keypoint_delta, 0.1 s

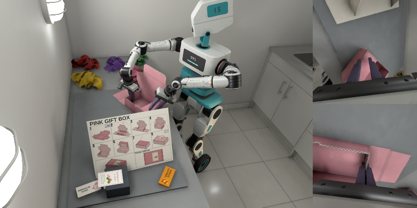R -111 1023 1300, 14 98 15, -72 0 69, 2. L 32 944 1111, -51 86 8, -86 -50 -10, 28. Base. Camera 1932, 4 63 78, 100 -6 0

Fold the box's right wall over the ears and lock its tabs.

R500503499497500502503500496 L495519498502503496511505496 B500500500
